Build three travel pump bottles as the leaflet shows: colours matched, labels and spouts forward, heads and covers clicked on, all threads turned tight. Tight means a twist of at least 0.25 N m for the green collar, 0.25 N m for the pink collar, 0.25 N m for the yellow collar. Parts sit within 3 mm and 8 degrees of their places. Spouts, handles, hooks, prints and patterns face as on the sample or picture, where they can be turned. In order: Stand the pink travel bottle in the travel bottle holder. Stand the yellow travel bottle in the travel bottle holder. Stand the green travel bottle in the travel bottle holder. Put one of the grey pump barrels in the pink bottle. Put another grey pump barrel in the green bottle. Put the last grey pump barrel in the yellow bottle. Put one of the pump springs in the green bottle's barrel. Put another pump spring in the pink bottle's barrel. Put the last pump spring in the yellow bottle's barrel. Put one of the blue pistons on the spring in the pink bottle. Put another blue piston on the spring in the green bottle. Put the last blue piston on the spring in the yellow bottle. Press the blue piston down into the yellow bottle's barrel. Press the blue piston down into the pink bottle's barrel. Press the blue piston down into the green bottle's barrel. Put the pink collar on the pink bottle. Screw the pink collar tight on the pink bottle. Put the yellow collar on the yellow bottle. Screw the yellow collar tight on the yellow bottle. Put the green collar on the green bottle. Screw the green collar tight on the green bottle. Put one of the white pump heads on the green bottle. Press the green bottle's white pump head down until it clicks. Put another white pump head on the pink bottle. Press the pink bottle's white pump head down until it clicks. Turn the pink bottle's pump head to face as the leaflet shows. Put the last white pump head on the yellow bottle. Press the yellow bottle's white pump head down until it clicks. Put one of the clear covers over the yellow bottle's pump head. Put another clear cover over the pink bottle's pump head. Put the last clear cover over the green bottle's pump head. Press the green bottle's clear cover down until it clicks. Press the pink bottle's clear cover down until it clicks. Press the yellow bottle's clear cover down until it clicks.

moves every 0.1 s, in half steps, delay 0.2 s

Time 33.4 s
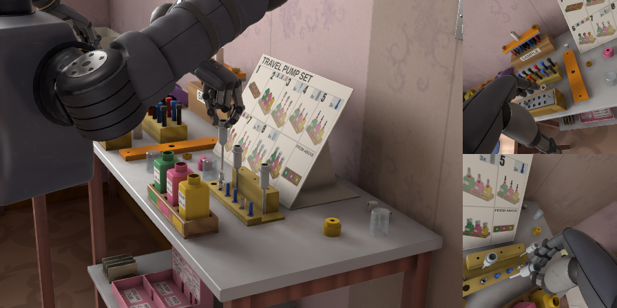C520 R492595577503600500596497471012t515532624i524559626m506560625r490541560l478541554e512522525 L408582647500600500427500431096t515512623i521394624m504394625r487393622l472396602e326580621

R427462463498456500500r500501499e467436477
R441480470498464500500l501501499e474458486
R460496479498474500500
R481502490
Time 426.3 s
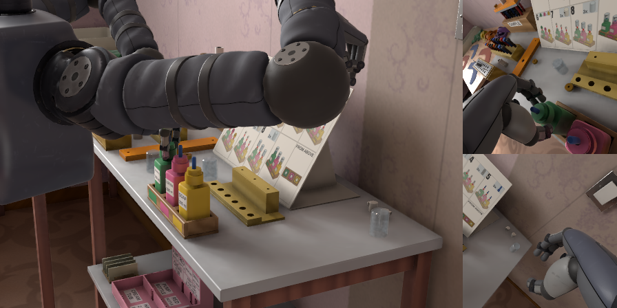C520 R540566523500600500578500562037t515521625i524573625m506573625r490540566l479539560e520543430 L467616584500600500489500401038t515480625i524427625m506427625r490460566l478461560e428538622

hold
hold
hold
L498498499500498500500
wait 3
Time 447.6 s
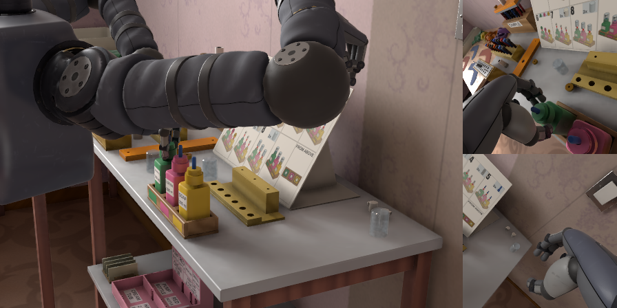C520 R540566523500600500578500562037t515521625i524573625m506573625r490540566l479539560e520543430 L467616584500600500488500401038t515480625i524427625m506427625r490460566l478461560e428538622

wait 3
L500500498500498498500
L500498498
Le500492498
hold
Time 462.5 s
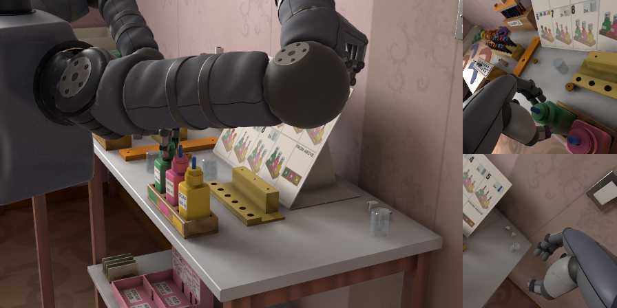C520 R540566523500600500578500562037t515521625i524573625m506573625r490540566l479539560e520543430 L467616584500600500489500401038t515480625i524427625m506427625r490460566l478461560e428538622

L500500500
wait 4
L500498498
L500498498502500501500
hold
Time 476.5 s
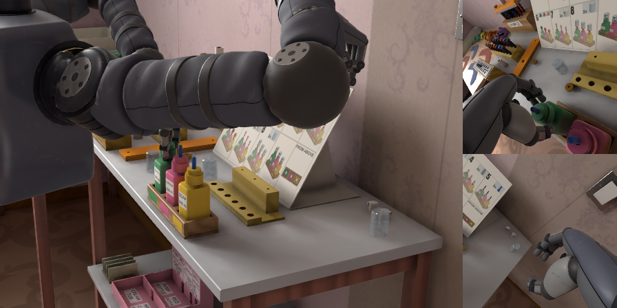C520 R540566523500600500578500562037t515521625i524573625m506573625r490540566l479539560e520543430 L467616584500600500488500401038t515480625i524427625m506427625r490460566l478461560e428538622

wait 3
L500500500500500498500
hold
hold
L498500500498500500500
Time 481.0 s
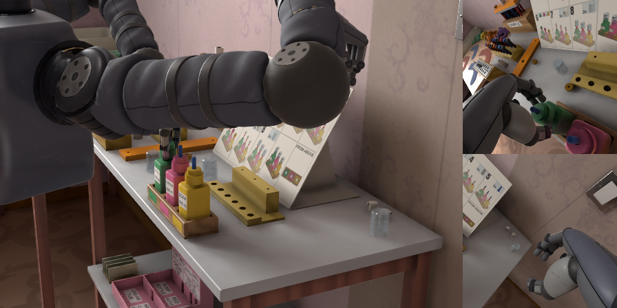C520 R540566523500600500578500562037t515521625i524573625m506573625r490540566l479539560e520543430 L467616584500600500488500401038t515480625i524427625m506427625r490460566l478461560e428538622

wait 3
L500500502500502500500
hold
hold
L500500500500500498500
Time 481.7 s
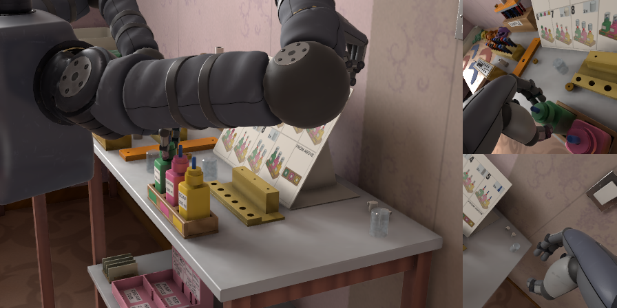C520 R540566523500600500578500562037t515521625i524573625m506573625r490540566l479539560e520543430 L467616584499600500489500401038t515480625i524427625m506427625r490460566l478461560e428538622

hold
hold
hold
hold
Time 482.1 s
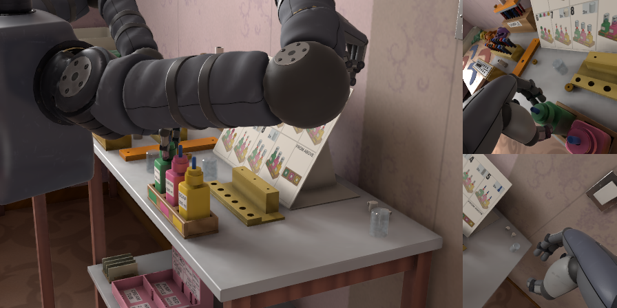C520 R540566523500600500578500562037t515521625i524573625m506573625r490540566l479539560e520543430 L467616584500600500488500401038t515480625i524427625m506427625r490460566l478461560e428538622

hold
L500500498
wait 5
L500500500499500502500
hold
L499500502
hold
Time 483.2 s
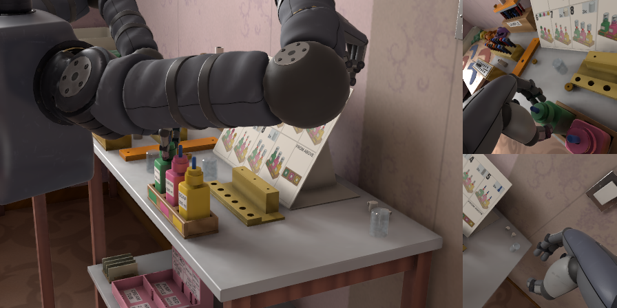C520 R540566523500600500578500562037t515521625i524573625m506573625r490540566l479539560e520543430 L467616584500600500488500401038t515480625i524427625m506427625r490460566l478461560e428538622

hold
hold
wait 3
L501498498501500498500
hold
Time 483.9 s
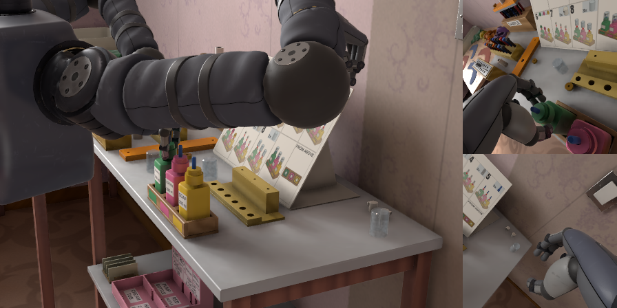C520 R540566523500600500578500562037t515521625i524573625m506573625r490540566l479539560e520543430 L467616584499600499488499401038t515480625i524427625m506427625r490460566l478461560e427538622

hold
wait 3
L499500502
hold
hold
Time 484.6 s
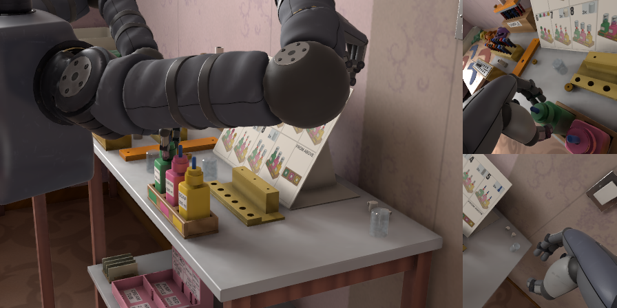C520 R540566523500600500578500562037t515521625i524573625m506573625r490540566l479539560e520543430 L467616584500600500488500401038t515480625i524427625m506427625r490460566l478461560e428538622

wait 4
L498502500500500502500
hold
hold
hold
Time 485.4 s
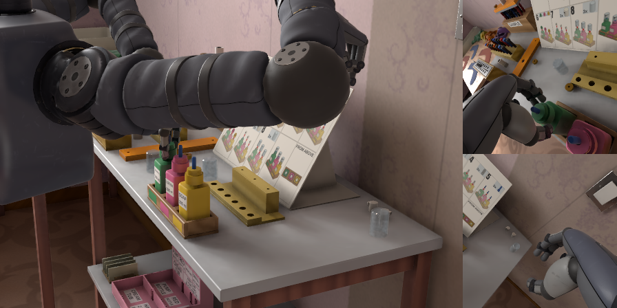C520 R540566523500600500578500562037t515521625i524573625m506573625r490540566l479539560e520543430 L467616584499600500489500401038t515480625i524427625m506427625r490460566l478461560e428538622

hold
hold
L501498498
L501498498500500498500
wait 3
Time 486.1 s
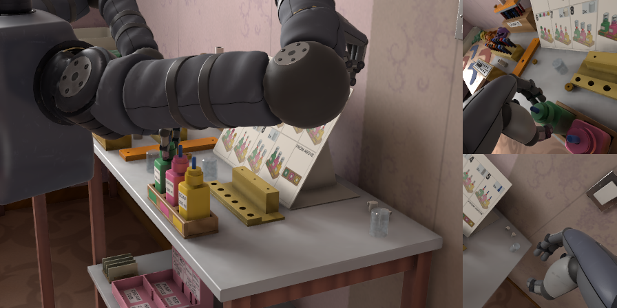C520 R540566523500600500578500562037t515521625i524573625m506573625r490540566l479539560e520543430 L467616584500600500488500401038t515480625i524427625m506427625r490460566l478461560e428538622

hold
hold
hold
L499500502
hold
L500500500
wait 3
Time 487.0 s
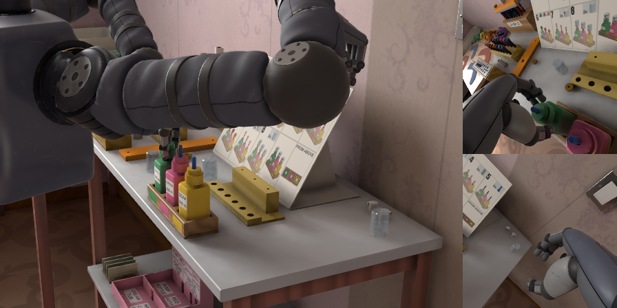C520 R540566523500600500578500562037t515521625i524573625m506573625r490540566l479539560e520543430 L467616584500600500488500401038t515480625i524427625m506427625r490460566l478461560e428538622

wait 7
L500500498499500502500
hold
L500500500500500500500
hold
hold
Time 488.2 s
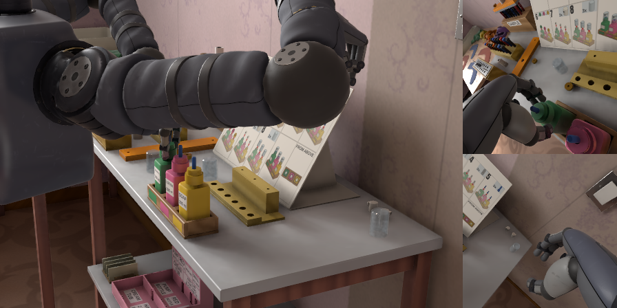C520 R540566523500600500578500562037t515521625i524573625m506573625r490540566l479539560e520543430 L467616584499600500489499401038t515480625i524427625m506427625r490460566l478461560e428538622

hold
hold
hold
L499500502
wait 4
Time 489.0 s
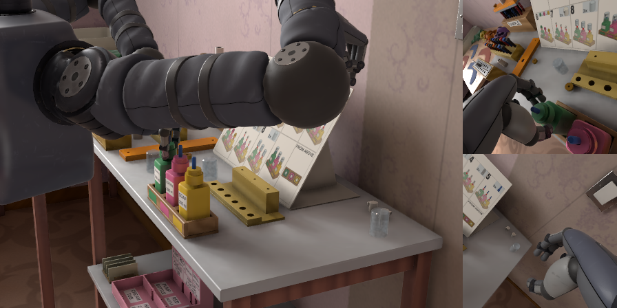C520 R540566523500600500578500562037t515521625i524573625m506573625r490540566l479539560e520543430 L467616584500600500489500401038t515480625i524427625m506427625r490460566l478461560e427538622

L500498500502500500500
hold
L500500498
L500500498500500498500
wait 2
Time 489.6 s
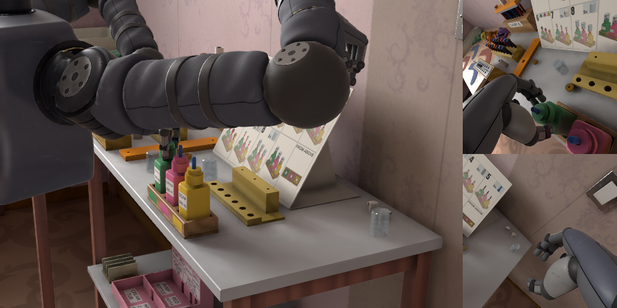C520 R540566523500600500578500562037t515521625i524573625m506573625r490540566l479539560e520543430 L467616584500600501489501401038t515480625i524427625m506427625r490460566l478461560e428538622

hold
hold
L500500502
L500502502
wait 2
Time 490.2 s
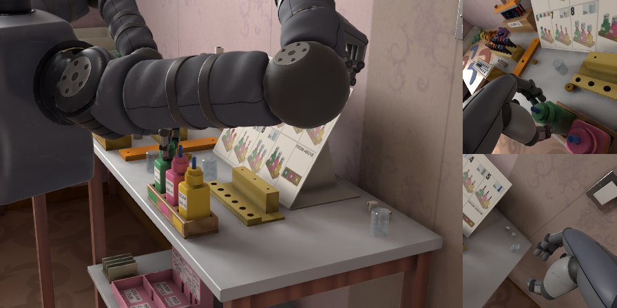C520 R540566523500600500578500562037t515521625i524573625m506573625r490540566l479539560e520543430 L467616584501600500489500401038t515480625i524427625m506427625r490460566l478461560e428538622

hold
hold
hold
L500498498499500502500
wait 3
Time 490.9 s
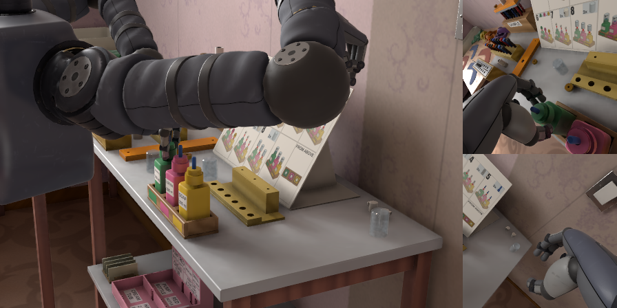C520 R540566523500600500578500562037t515521625i524573625m506573625r490540566l479539560e520543430 L467616584500600500489500401038t515480625i524427625m506427625r490460566l478461560e428538622

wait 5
L500500500502500500500
hold
L499500502500500498500
L499500502500500498500
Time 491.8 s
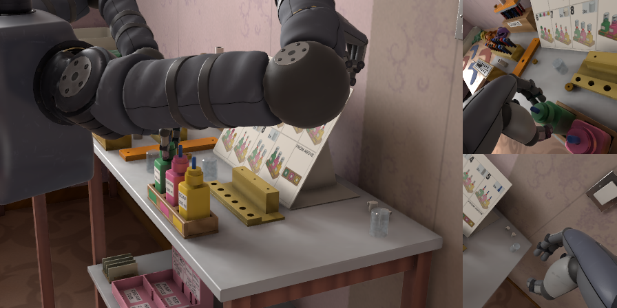C520 R540566523500600500578500562037t515521625i524573625m506573625r490540566l479539560e520543430 L467616584500600500489500401038t515480625i524427625m506427625r490460566l478461560e428538622

hold
hold
hold
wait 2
L500500498
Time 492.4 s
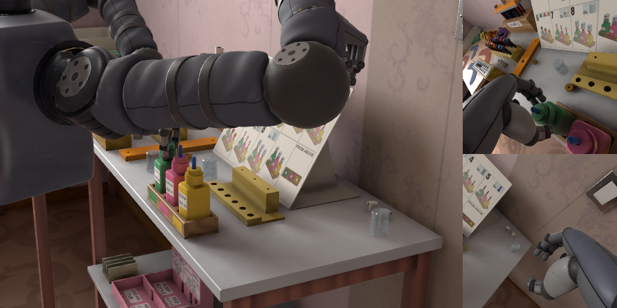C520 R540566523500600500578500562037t515521625i524573625m506573625r490540566l479539560e520543430 L467616584500600500488500401038t515480625i524427625m506427625r490460566l478461560e427538622

hold
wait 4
L500500500499500502500
hold
hold
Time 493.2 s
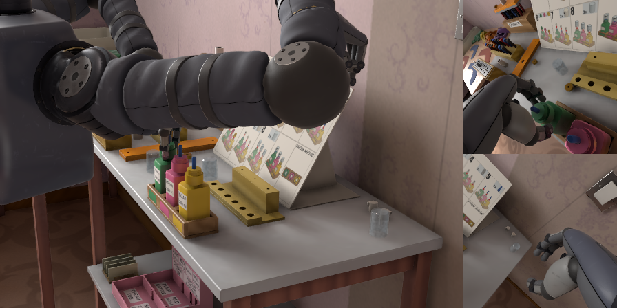C520 R540566523500600500578500562037t515521625i524573625m506573625r490540566l479539560e520543430 L467616584500600500488500401038t515480625i524427625m506427625r490460566l478461560e428538622

hold
hold
L500500502
L500500502501500498500
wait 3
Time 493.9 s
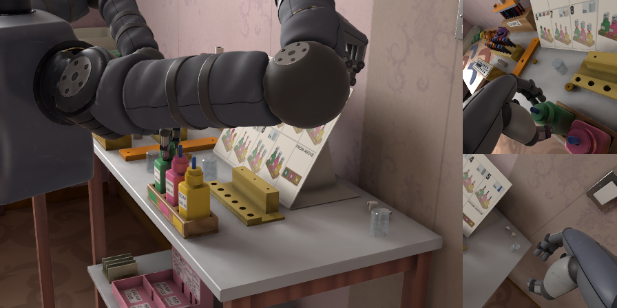C520 R540566523500600500578500562037t515521625i524573625m506573625r490540566l479539560e520543430 L467616584500600500489500401038t515480625i524427625m506427625r490460566l478461560e428538622

hold
hold
L498500499500500502500
hold
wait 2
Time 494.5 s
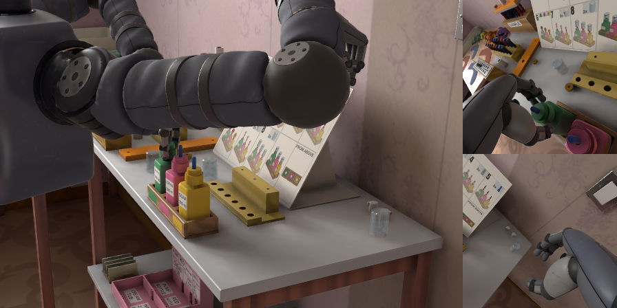C520 R540566523500600500578500562037t515521625i524573625m506573625r490540566l479539560e520543430 L467616584500600500489500401038t515480625i524427625m506427625r490460566l478461560e428538622

hold
hold
L500500502498500499500
hold
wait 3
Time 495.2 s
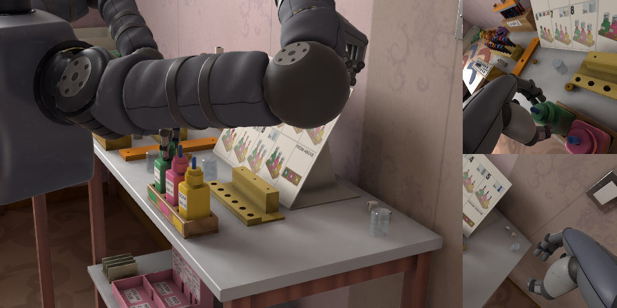C520 R540566523500600500578500562037t515521625i524573625m506573625r490540566l479539560e520543430 L467616584500600499489499401038t515480625i524427625m506427625r490460566l478461560e427538623

hold
hold
L500498500
L500498498
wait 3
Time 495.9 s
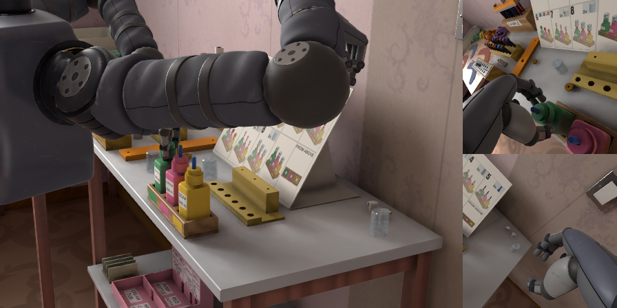C520 R540566523500600500578500562037t515521625i524573625m506573625r490540566l479539560e520543430 L467616584500600499489499401038t515480625i524427625m506427625r490460566l478461560e427538623

hold
hold
L500500500502500501500
L500502500
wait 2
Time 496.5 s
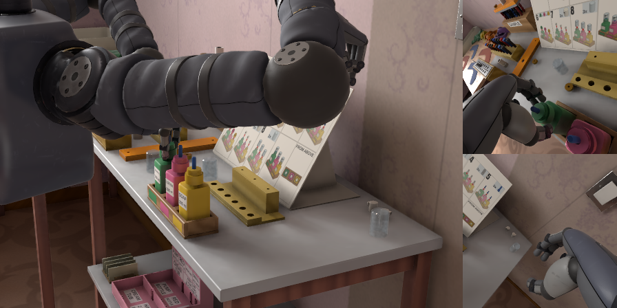C520 R540566523500600500578500562037t515521625i524573625m506573625r490540566l479539560e520543430 L467616584500600500489500401038t515480625i524427625m506427625r490460566l478461560e428538622

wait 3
L500498502
L500498502500500498500
hold
hold
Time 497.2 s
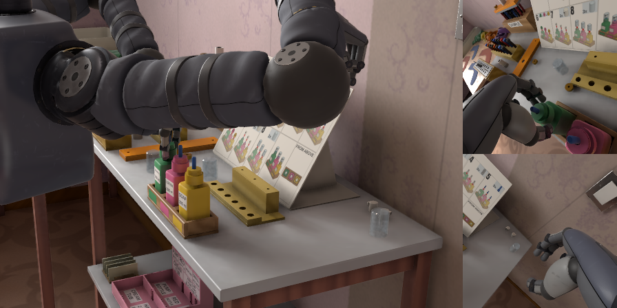C520 R540566523500600500578500562037t515521625i524573625m506573625r490540566l479539560e520543430 L467616584500600500489500401038t515480625i524427625m506427625r490460566l478461560e428538622

hold
hold
L498500500
L498500499498500500500
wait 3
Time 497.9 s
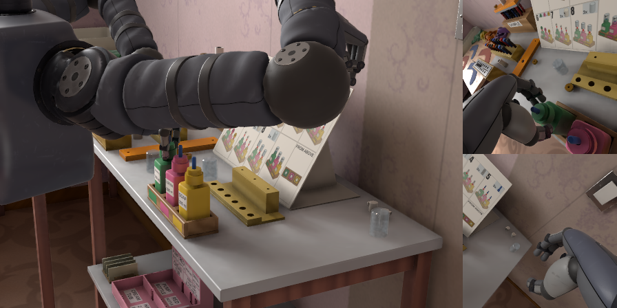C520 R540566523500600500578500562037t515521625i524573625m506573625r490540566l479539560e520543430 L467616584500600500489500401038t515480625i524427625m506427625r490460566l478461560e427538623

hold
hold
hold
L500500502502500500500
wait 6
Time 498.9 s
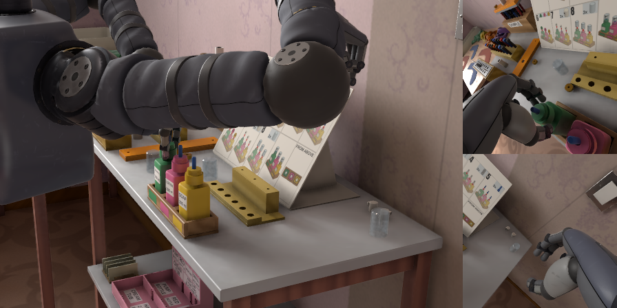C520 R540566523500600500578500562037t515521625i524573625m506573625r490540566l479539560e520543430 L467616584500600500489500401038t515480625i524427625m506427625r490460566l478461560e428538622

L500500498499500502500
hold
L500500500500500500500
hold
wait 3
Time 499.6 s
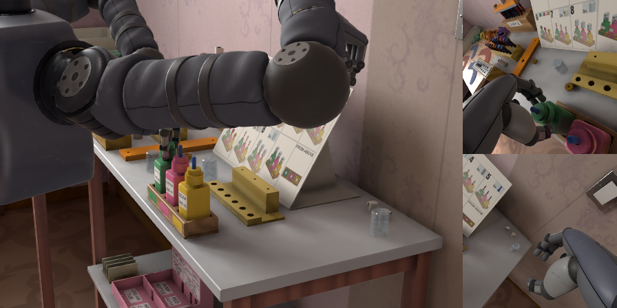C520 R540566523500600500578500562037t515521625i524573625m506573625r490540566l479539560e520543430 L467616584500600500489500401038t515480625i524427625m506427625r490460566l478461560e428538622

hold
L498500500
hold
hold
L500500500
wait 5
L502500500
L502500500500500498500
hold
hold
hold
hold
L498500500
hold
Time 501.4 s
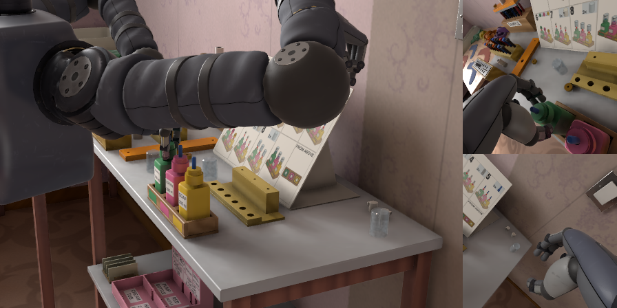C520 R540566523500600500578500562037t515521625i524573625m506573625r490540566l479539560e520543430 L467616584500600500489500401038t515480625i524427625m506427625r490460566l478461560e428538622

L498498500502500501500
Le503492495
L500500500500500500500
hold
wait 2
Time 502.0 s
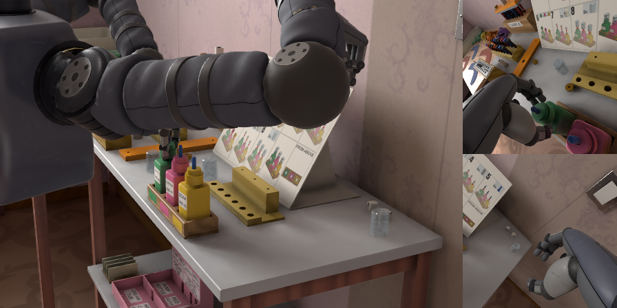C520 R540566523500600500578500562037t515521625i524573625m506573625r490540566l479539560e520543430 L467616584500600501489501401038t515480625i524427625m506427625r490460566l478461560e428537622

hold
hold
hold
L500500500498500500500
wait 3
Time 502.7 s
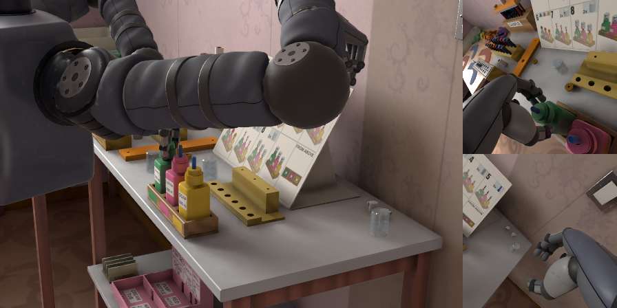C520 R540566523500600500578500562037t515521625i524573625m506573625r490540566l479539560e520543430 L467616584500600500489500401038t515480625i524427625m506427625r490460566l478461560e428538622

hold
hold
L500500500
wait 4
L500500500502500500500
hold
hold
hold
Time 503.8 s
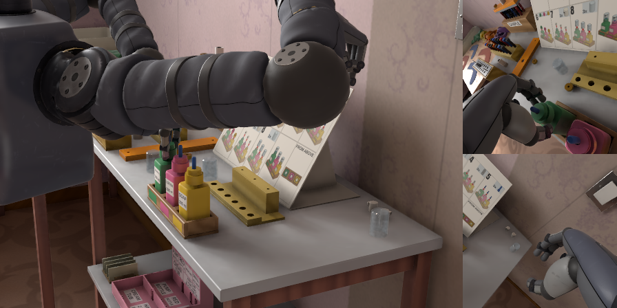C520 R540566523500600500578500562037t515521625i524573625m506573625r490540566l479539560e520543430 L467616584500600500489500401038t515480625i524427625m506427625r490460566l478461560e428538622

hold
hold
hold
L500498500
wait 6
L498502499
hold
hold
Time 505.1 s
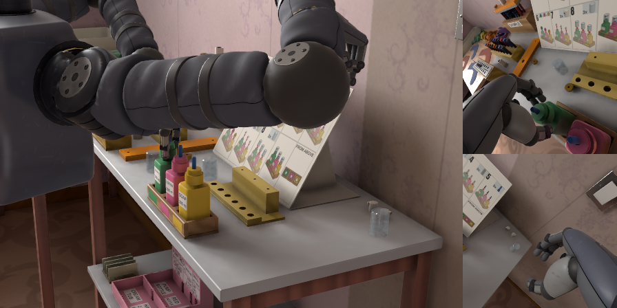C520 R540566523500600500578500562037t515521625i524573625m506573625r490540566l479539560e520543430 L467616584500600500489500401038t515480625i524427625m506427625r490460566l478461560e428538622

hold
hold
hold
L500498502498502499500
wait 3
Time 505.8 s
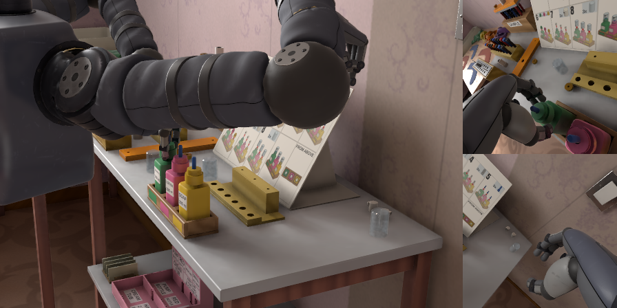C520 R541566523500600500578500562037t515521625i524573625m506573625r490540566l479539560e520543430 L467616584500600500488500401038t515480625i524427625m506427625r490460566l478461560e427538622

hold
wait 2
L500500500500498502500
L500502500502498501500
hold
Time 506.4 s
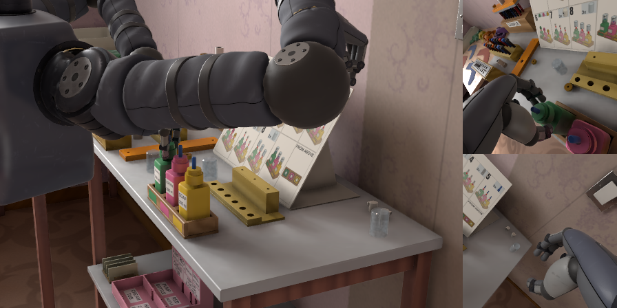C520 R540566523500600500578500562037t515521625i524573625m506573625r490540566l479539560e520543430 L467616584500600499488499401038t515480625i524427625m506427625r490460566l478461560e427538623

hold
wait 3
L500498500
hold
hold
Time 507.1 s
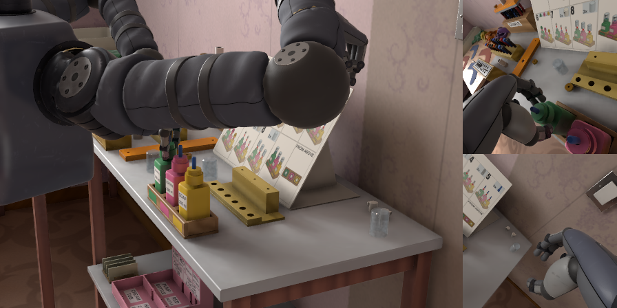C520 R540566523500600500578500562037t515521625i524573625m506573625r490540566l479539560e520543430 L467616584500600500489500401038t515480625i524427625m506427625r490460566l478461560e428538622

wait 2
L500500500498500500500
hold
L498500499
hold
